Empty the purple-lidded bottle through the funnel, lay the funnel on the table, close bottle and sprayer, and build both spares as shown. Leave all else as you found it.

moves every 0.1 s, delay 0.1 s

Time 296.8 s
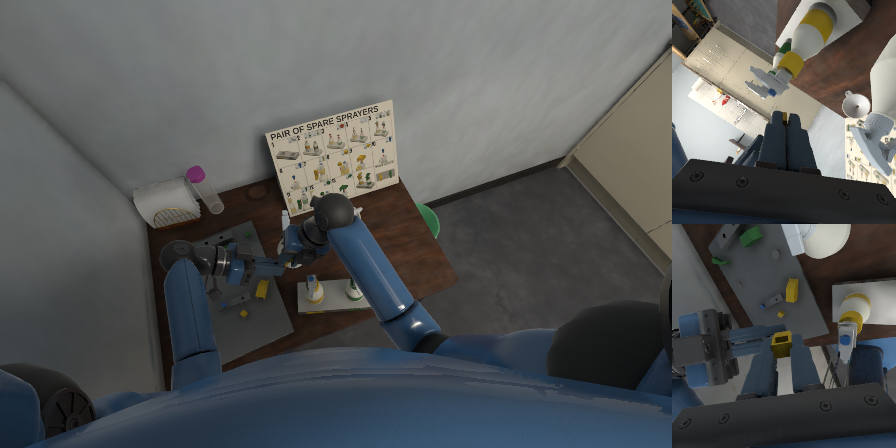C561 R472679321451587493587549509019e546648263 L468688320586550509468540586006e447649241

hold
hold
R500499499500501500490
hold
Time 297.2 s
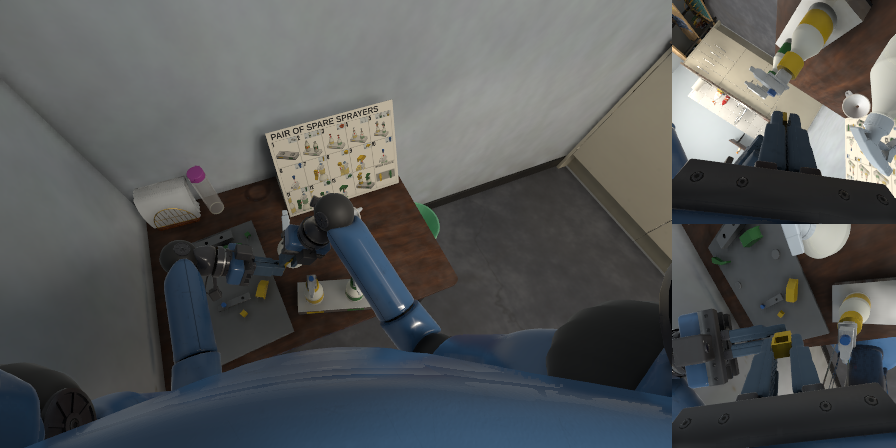C561 R472679321451587493587549509019e546648263 L468687320586550509468540586006e447649241

R500500500500500500500
hold
hold
hold
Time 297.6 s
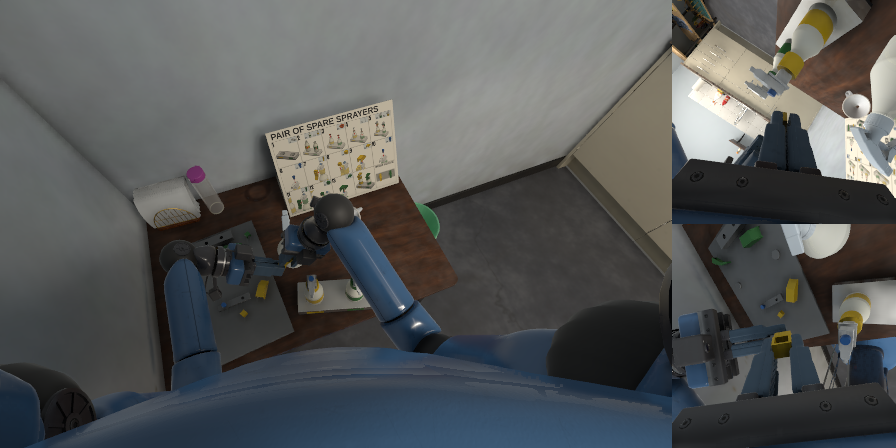C561 R472679321451587493587549509019e546648263 L468688320586550509468540586006e447649241

hold
L500500500500500500516
hold
hold
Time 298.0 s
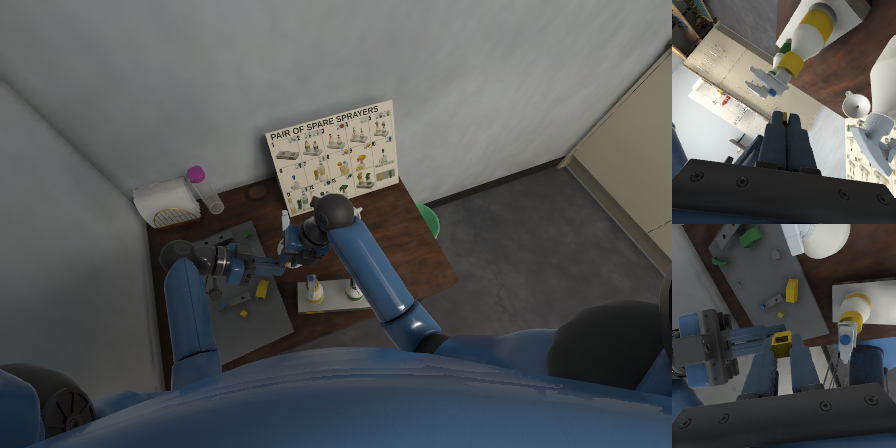C561 R472679321451587493587549509019e546648263 L468688320586550509468540586007e447649241

L500499500
hold
hold
L499499499
